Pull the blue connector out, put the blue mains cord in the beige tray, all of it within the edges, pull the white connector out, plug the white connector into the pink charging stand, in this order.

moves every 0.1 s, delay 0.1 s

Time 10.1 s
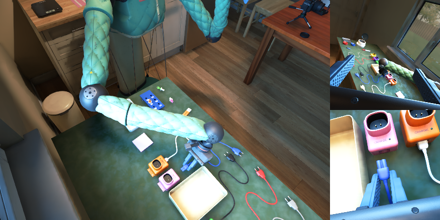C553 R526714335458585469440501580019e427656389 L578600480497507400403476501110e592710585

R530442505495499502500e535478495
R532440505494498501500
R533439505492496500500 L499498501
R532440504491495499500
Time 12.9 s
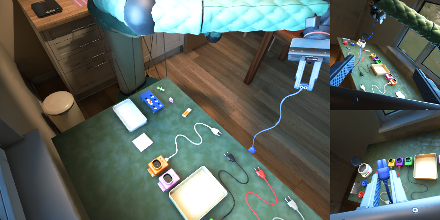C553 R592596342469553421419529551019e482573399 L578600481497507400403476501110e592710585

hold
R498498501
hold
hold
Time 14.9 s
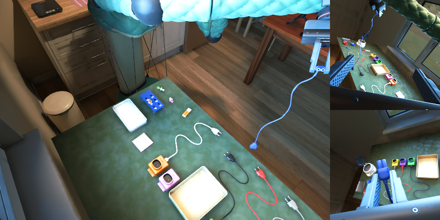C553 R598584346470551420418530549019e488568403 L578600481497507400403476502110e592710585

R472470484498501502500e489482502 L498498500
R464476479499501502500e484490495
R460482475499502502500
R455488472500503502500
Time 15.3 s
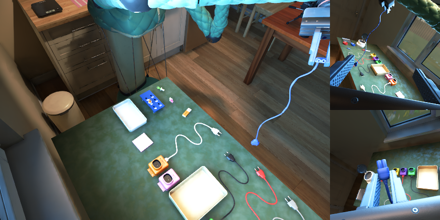C553 R586573339468548419418529549019e479558403 L578600481497507400403476501110e592710585

R453493472500503503500
R450496470500503503500
R451497471501504502500
R452498472501505502500
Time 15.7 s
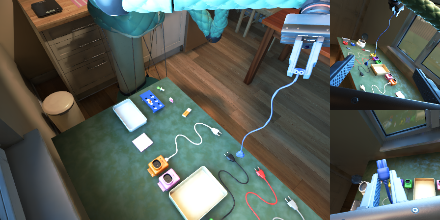C553 R566571326463547420419526553019e464557397 L578600480497507400403476501110e592710585

R455498474501505502500
R458498476501504503500
R461498478502504502500
R465499480502504502500
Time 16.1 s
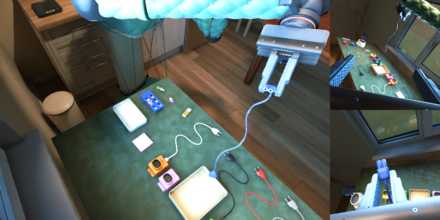C553 R548571315456548424422522558019e451558393 L578600480497507400403476501110e592710585

R468498482502503501500e492503497
R472498485501503501500
R476497488501502501500
R486498494500501501500
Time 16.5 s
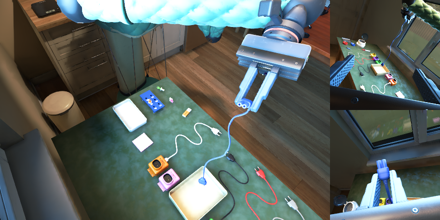C553 R535571307452549427424519563019e443559391 L578600480497507400403476501110e592710585

hold
hold
hold
hold
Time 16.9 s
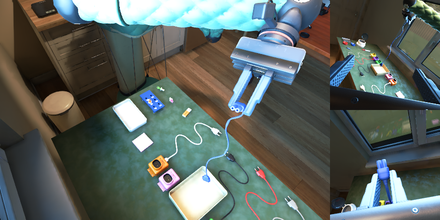C553 R533571305451548427425519563019e441559391 L578600480497507400403476501110e592710585

hold
hold
hold
hold
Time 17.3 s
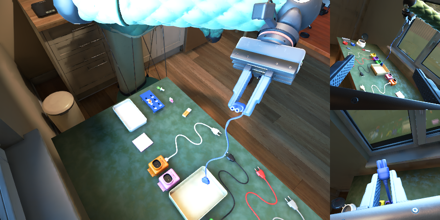C553 R532571305451549427425519563019e441559391 L578600480497507400403476501110e592710585

hold
hold
hold
hold
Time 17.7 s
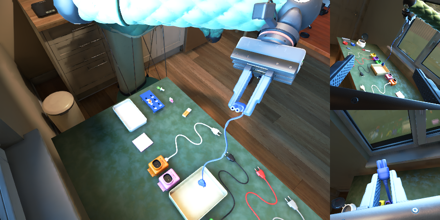C553 R533571305451548427425519563019e441559391 L578600480497507400403476501110e592710585

hold
hold
hold
hold
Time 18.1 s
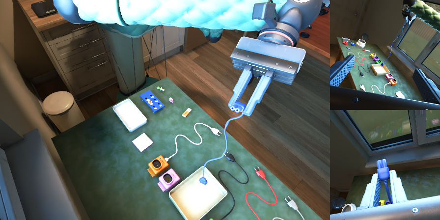C553 R533571305451549427425519563019e441559391 L578600480497507400403476501110e592710585

hold
hold
hold
hold
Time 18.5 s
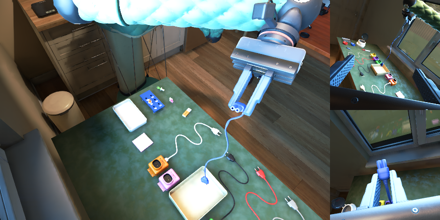C553 R533571305451549427425519563019e441559391 L578600480497507400403476501110e592710585

hold
hold
hold
hold
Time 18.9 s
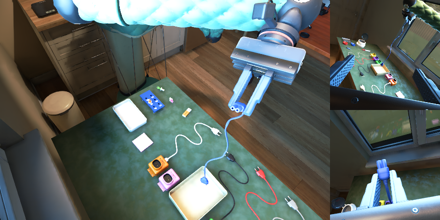C553 R533571305451549427425519563019e441559391 L578600480497507400403476501110e592710585

hold
hold
hold
hold
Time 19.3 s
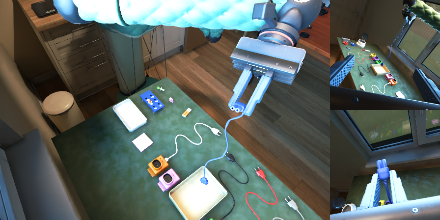C553 R533571305451549427425519563019e441559391 L578600480497507400403476501110e592710585

hold
R503503508501500499500
R508510515501500498500
R514518523501500498500
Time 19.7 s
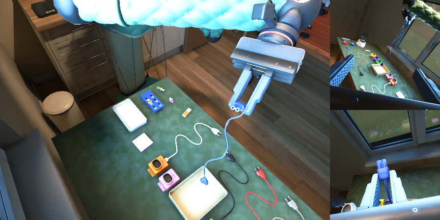C553 R533572307452550428425519563019e441559391 L578600480497507400403476501110e592710585

R515525526502500497500e513501502
R502531515503500497500e505502500
R485531498504501497500
R475534483505502497500
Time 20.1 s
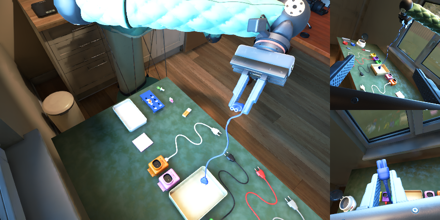C553 R536584314454553429426520564019e441560390 L578600480497507400403476502110e592710585

R473533476504503497500
R475536475504503498500
R477538478504503498500
R479540483505502498500
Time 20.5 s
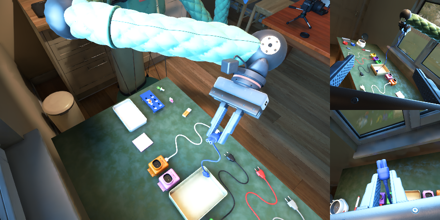C553 R526600303453559435429518568019e434568387 L577600480497507400403476501110e592710584

R481543486506502498500e499522494
R484547488507502498500e504523494
R489550489507502497500e509526494
R495552492507502497500e514527495 L500499502
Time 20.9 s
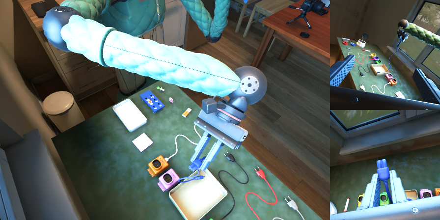C553 R519619297453566442432514572019e430576384 L578600480497507400403476501110e592710585

R501553495507502498500
R505552498507501498500
R507553499507501498500
R508551501506501498500
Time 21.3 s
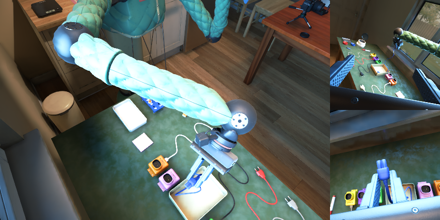C553 R519640294453573450434509574019e433586382 L578600480497507400403476501110e592710585

R510552503506500498500
R509551504506500498500e525526501
R507552506506500497500
R505552507505499497500e518534500
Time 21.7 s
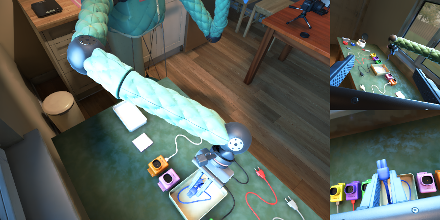C553 R523666294455579458435503576019e439596382 L578600480497507400403476501110e592710585

R503551509505498497500
R500552509505498497500
R499551510504498496500 L500498501
R497549510504499496500
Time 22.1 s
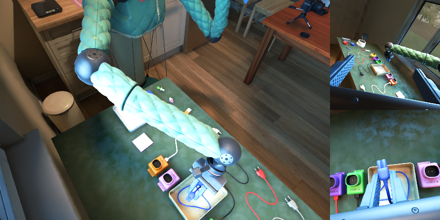C553 R524688297460584463433500574019e440608381 L578600480497507400403476501110e593710585

R496545509505499495500
R496539506505499495500
R497534504
R498529503501500498500
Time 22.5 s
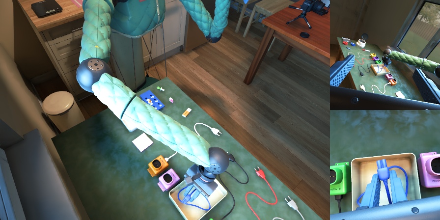C553 R523708300466588468432500573019e438618381 L578600480497507400403476501110e593710585

R500524503501500499500
R500521502
R501517502
R500509501500500499500
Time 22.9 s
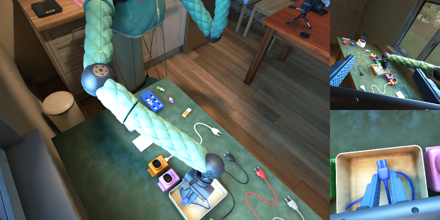C553 R523718300466589469432500573019e440624382 L578600480497507400403476501110e592710585

R499501501
hold
hold
hold
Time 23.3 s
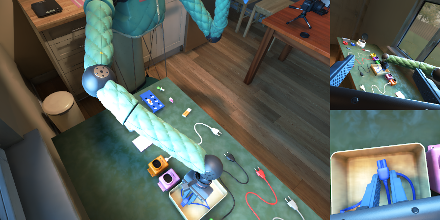C553 R522720300467589469432500573019e440625382 L578600480497507400403476501110e593710585

hold
R501498501
hold
hold
hold
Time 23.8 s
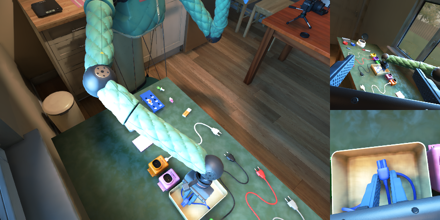C553 R523721300467589470432500573019e441625382 L578600480497507400403476501110e592710585

R500497501500500500515
hold
hold
hold
hold
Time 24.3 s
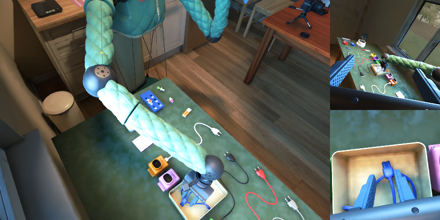C553 R523720300467589470432500573034e441625382 L578600480497507400403476501110e593710585

hold
R499493502
R499485502
R499473502
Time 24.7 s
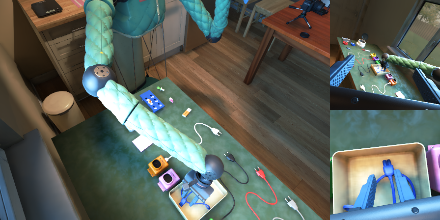C553 R523719300467589470432500573034e441625382 L578600480497507400403476501110e592710585

R499461504e503484498
R496457511
R492458519
R490468522
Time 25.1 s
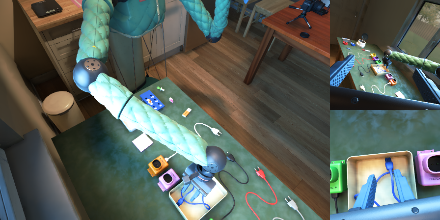C553 R522706302467589469432500573034e436617381 L578600480497507400403476501110e592710585

R492477519
R495487513
hold
R500497502
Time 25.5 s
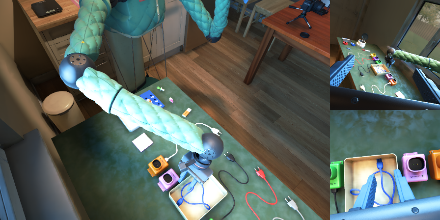C553 R519697309467589469432500573034e427612380 L578600480497507400403476501110e592710585

hold
R500497502
hold
hold
